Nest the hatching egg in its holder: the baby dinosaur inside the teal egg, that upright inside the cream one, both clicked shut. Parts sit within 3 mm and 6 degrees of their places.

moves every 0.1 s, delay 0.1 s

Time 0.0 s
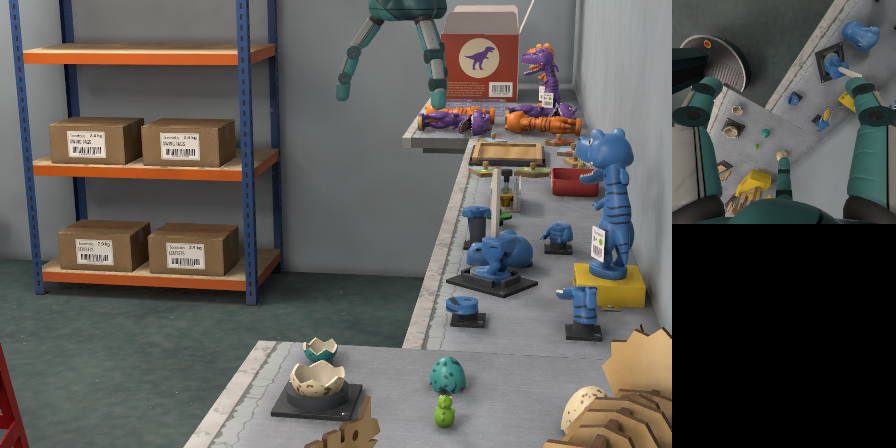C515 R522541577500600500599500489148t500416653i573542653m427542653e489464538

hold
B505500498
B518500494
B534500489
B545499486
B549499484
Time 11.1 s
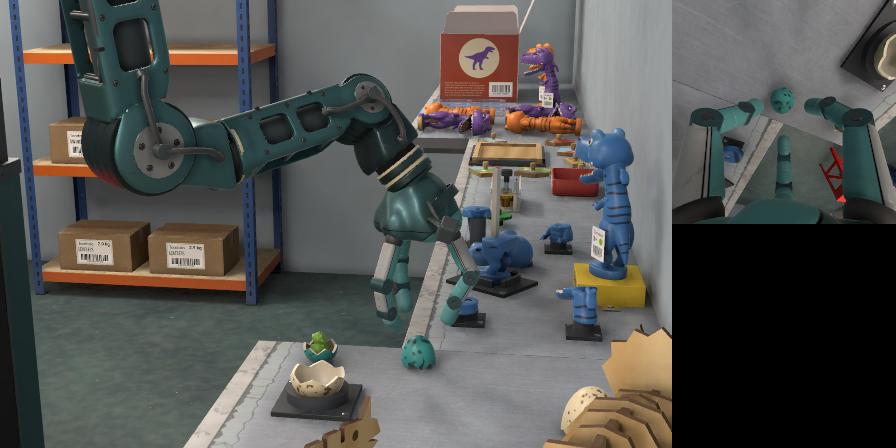C515 R522598524500600500403500523056t500464653i531518653m469518652e452542489

R500500500500500500500
hold
hold
R499506500t500503500i497498500m502499500
R499512501t500503499i496498499m504498499
R499516501t500510497i487493496m512493496
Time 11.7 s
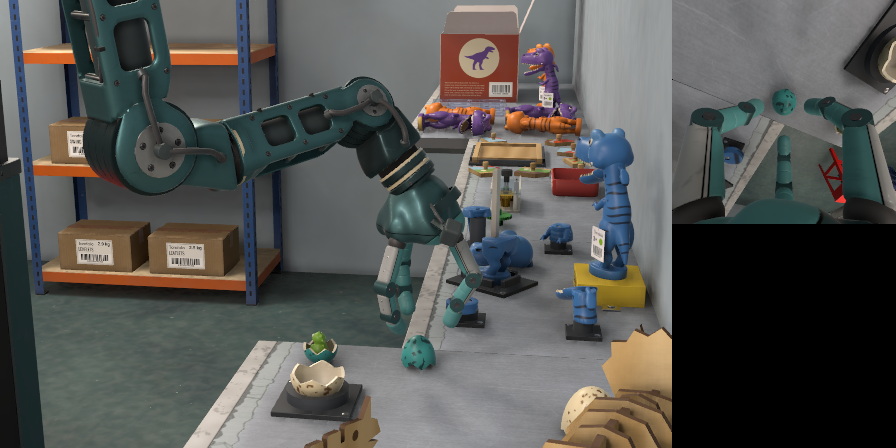C515 R522600524500600500403500523052t500466652i530517653m470517652e452542489

R500517500t500504500i496498500m503498500
R500516500t500503501i497498501m502499501
R500513500t500501502i499499502m500500502
R500509500t500503501i497498501m503498501
R500506500t500505500i496497500m504498500
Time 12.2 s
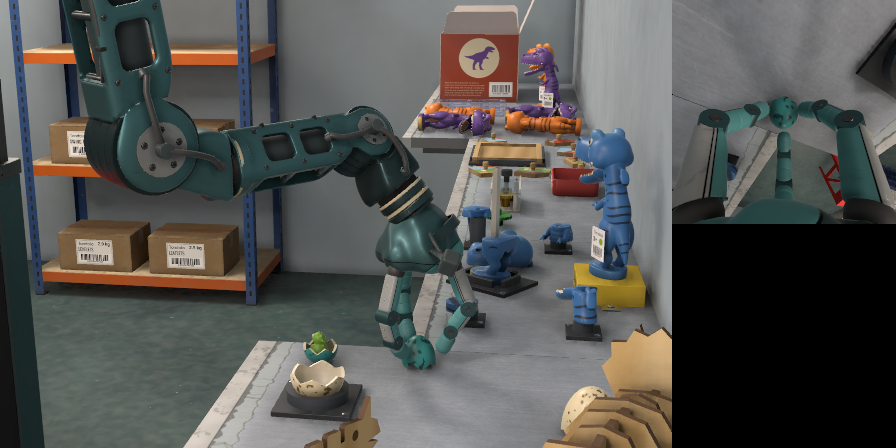C515 R522608524500600500403500523038t500472653i523513653m476514652e452542489

Rt500505500i495497500m504498500
Rt500506500i495497500m504497500
Rt500503499i496498498m503498499
Rt500511495i486492493m513492494
Rt500519491i477486486m523487487
R500499500t500520490i476486485m523487486
R500496500t500515493i481489489m518490490
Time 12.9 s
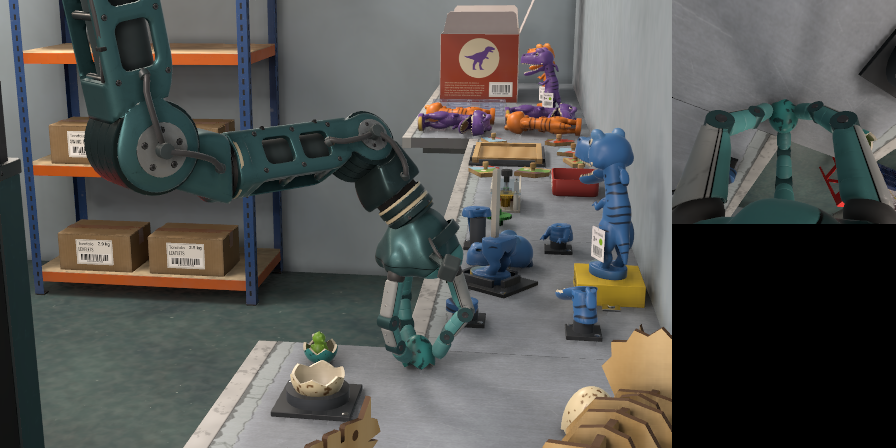C515 R522608524500600500403500523031t500476652i520511652m479512652e452542489

R499488500500501500500i481489490
R496479500500502500500m517490491
R486474501500506500500
R474474502500510500500
R465480503499512500500t500516493i480488489m519489490
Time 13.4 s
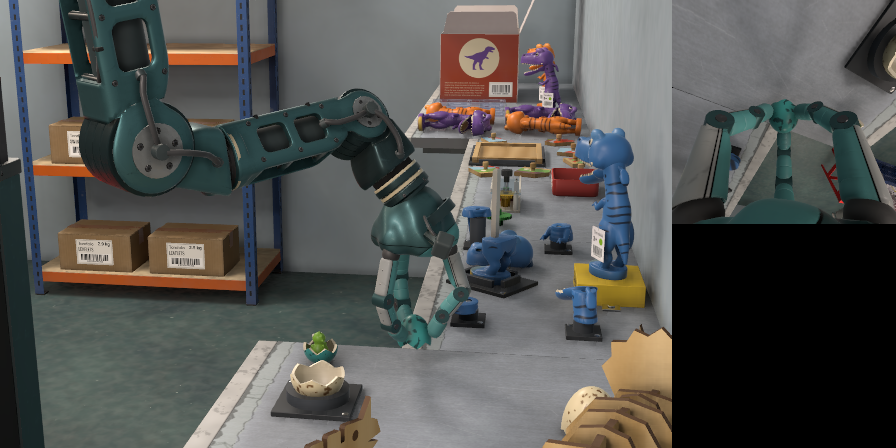C515 R520600524500600501404500527030t500476652i520511652m479512652e451542488

R461486503499512500500t500518492i478487487m521488488
R459492503500512500500t500520490i475486485m524486486
R460496503500512501500t500521490i474485484m525486485
R468498502500510501500
R478500502500507501500
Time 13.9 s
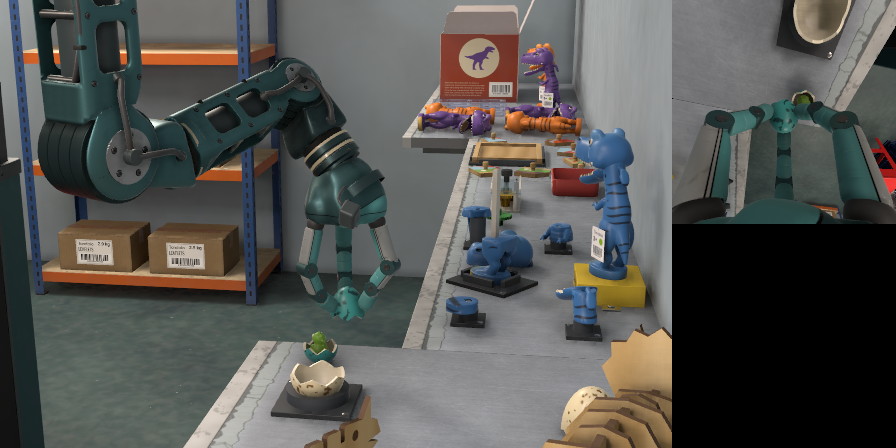C515 R498593525501600500413501549029t500477652i519511652m480512652e443542481

R489501501t500518492i477487487m522487488
Rt500514494i482489490m517490491
hold
hold
R500505500
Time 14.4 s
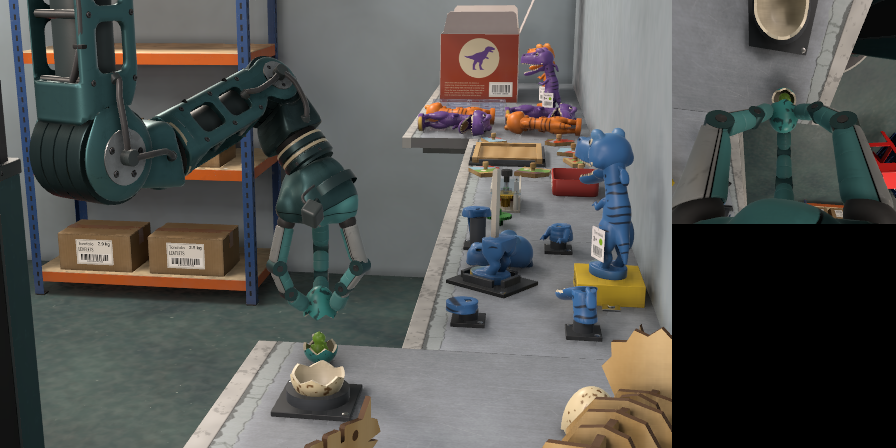C515 R494593526500600500415500553030t500476652i519511652m480512652e442542480

R499511500
R499516500501501501500
R500518500
R500516499
R500512500
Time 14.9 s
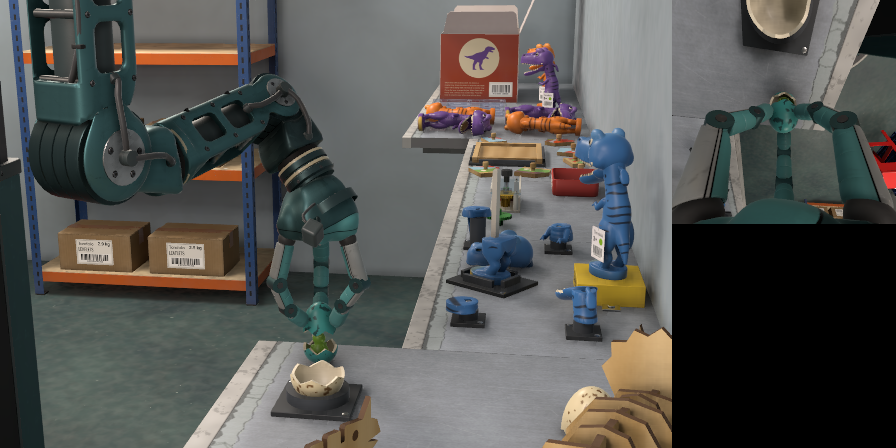C515 R494600526499600501415499553030t500476652i519511652m480512652e442542480

R500509500
R500506500
R500506500
R500507500
R500508500t500517492i479487488m520489489
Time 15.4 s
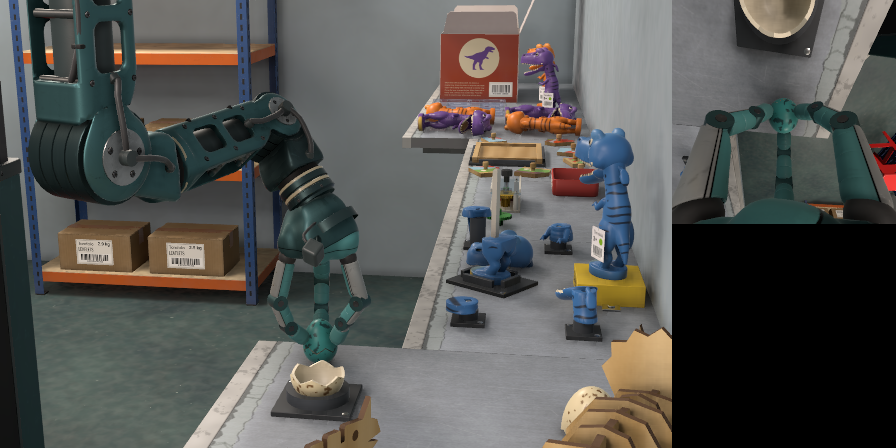C515 R494604526500600501415499553030t500476652i520511652m479512652e442542480

R500511500t500519491i476486486m523487487
R500513500t500521490i474485485m525486486
R500514499
R500515499i474485485
R500514499
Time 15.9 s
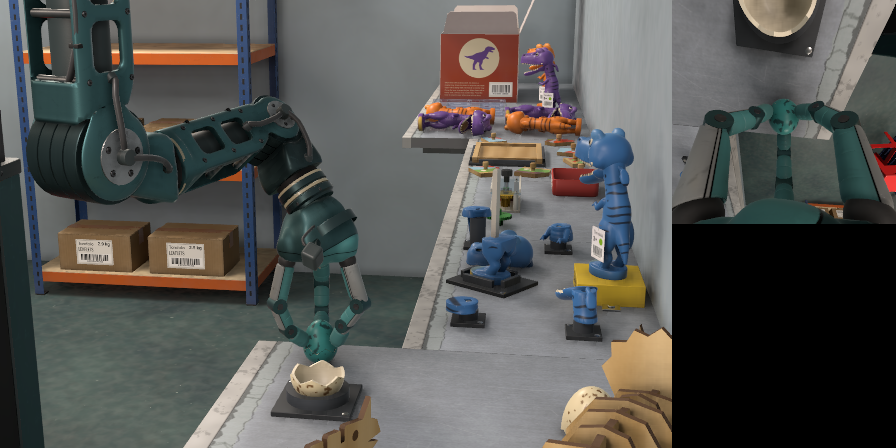C515 R494604526501600501415500553030t500477651i520511651m480512651e442542480

R500510500
R500505499
R500501499
R500498500
R499494500
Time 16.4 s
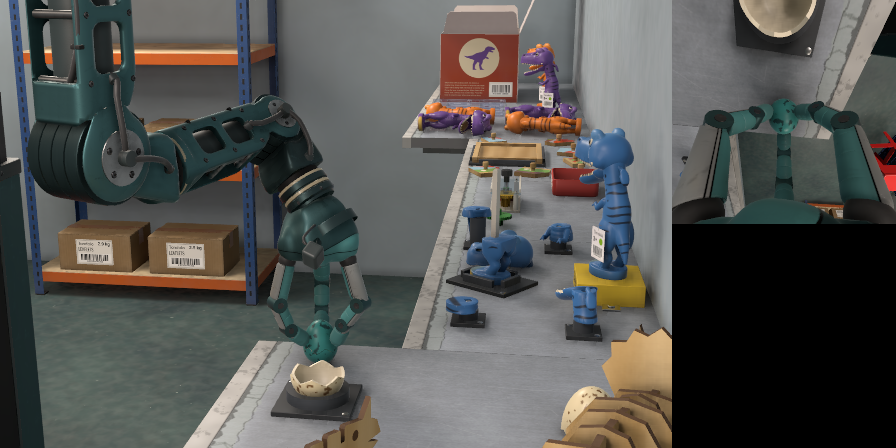C515 R494604526500600501415499553030t500477651i520511651m480512651e442543480

R499490500
R500488499t500515494i481489490m518489491
R500489499t500514494m518490491
R500493500i481489491
R500497500
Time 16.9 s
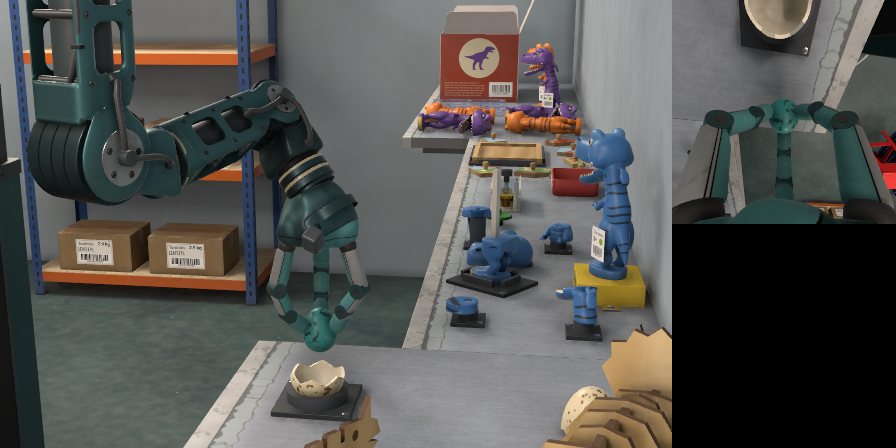C515 R494599526500600501415499553030t500476652i520511652m479512652e442542480

R500499500
R500499500
hold
hold
R500492498500504499500
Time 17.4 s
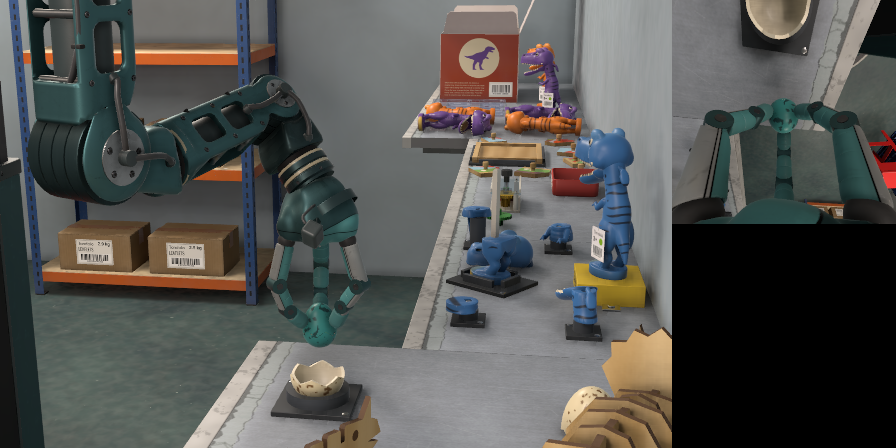C515 R494598526499600501415499553030t500476652i520511652m479512652e442542480

R500483493500508499500
R500479482499513500500
R500480472499516500500
R499485465500517500500t500516493i480488488m519489490
R499490462500516500500t500518492i477487486m521487488
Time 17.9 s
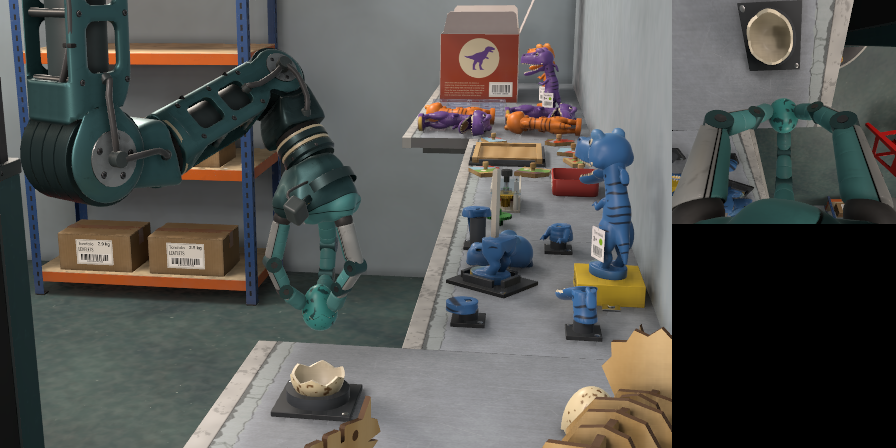C515 R494590517501600501428500569030t500476652i520511652m479512652e441542478

R499494461499516500500t500516493i479488488m520488490
R500497464499515500500i480488489m519489490
R500499471499513500500t500518492i477487487m521487488
R500500480499509500500t500516493i479488488m520488489
R500500490t500514494i481489490m518489491
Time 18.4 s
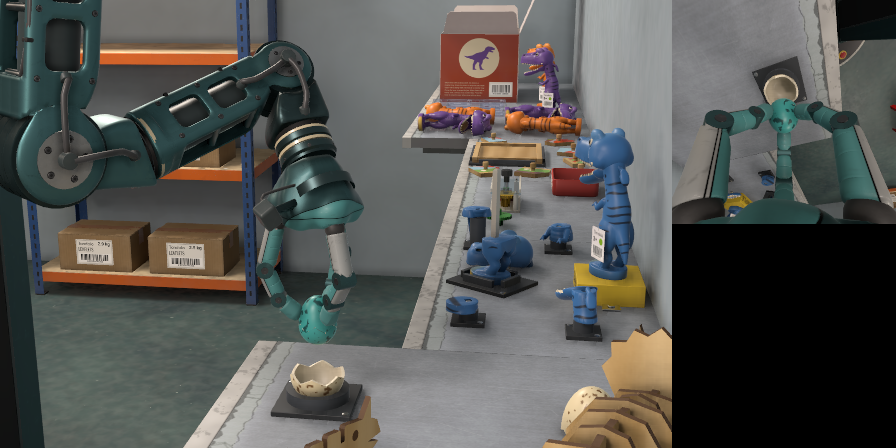C515 R494588498500600500450500586030t500477652i519511652m479512652e433541474

R500500497499501500500m518489491
Rm518489491
R500500500
R500501500
R499506500501498500500
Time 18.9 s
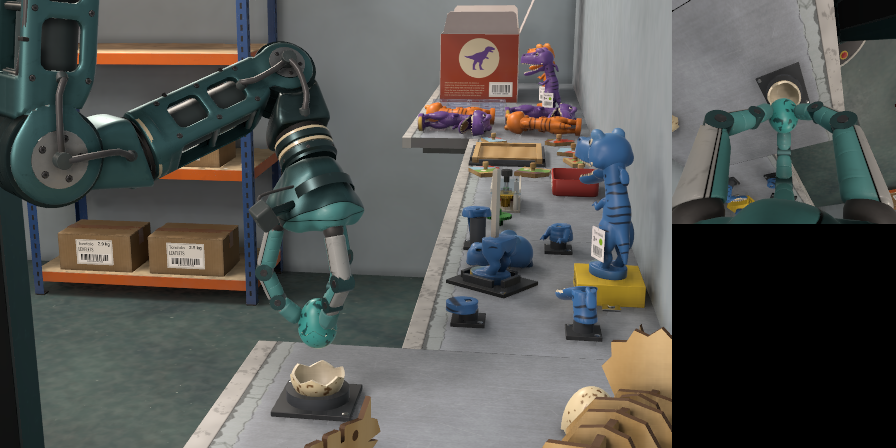C515 R494588497500600499450501587030t500476652i519511652m479512652e432541474

R499512499502497499500
R499518499
R499522500
R500521500500499500500
R500518500t500511496i485491493m513492494
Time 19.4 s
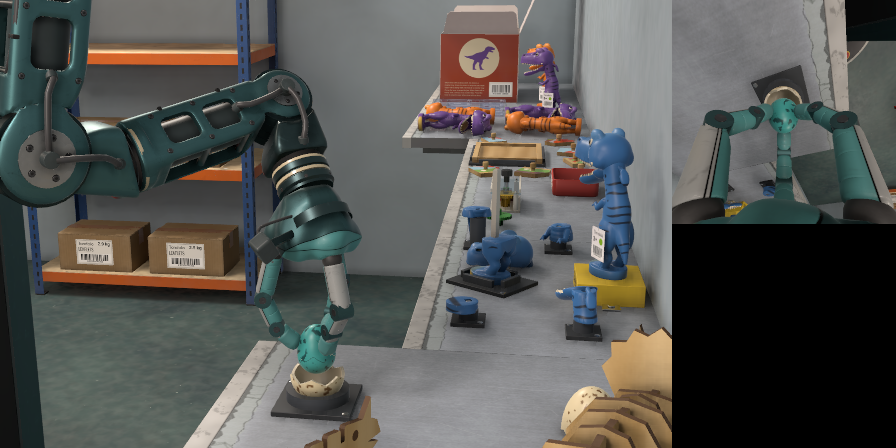C515 R493597497501600501448500585030t500476652i519511652m479512652e430541473

R500512500t500504499i495497498m505497498
R500507500t500499500i501500500m499500500
R500504500t500499500
R500502500t500498500i501501500m499501500
Rt500498500i501501500m498501500
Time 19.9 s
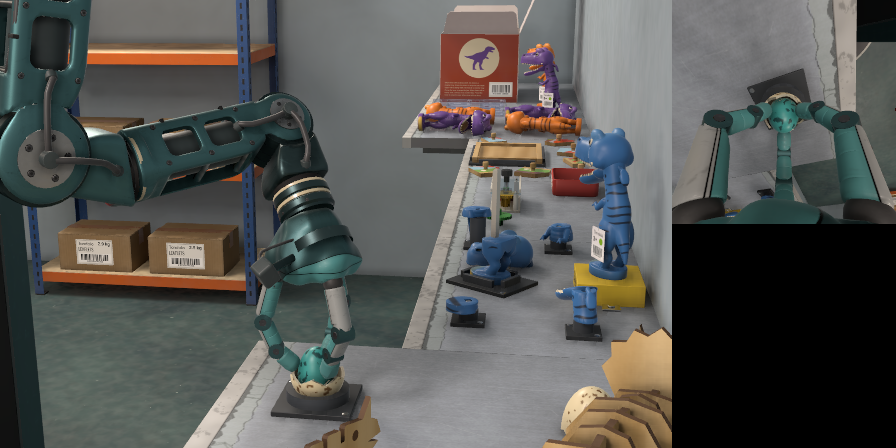C515 R493601497501600501447500585035t500474652i521512653m478513652e430541473

Rt500495500i505503500m496502500
Rt500496500
Rm497502500
R500498500t500499500i502501500
R501488500t500493500i506504500m494504500
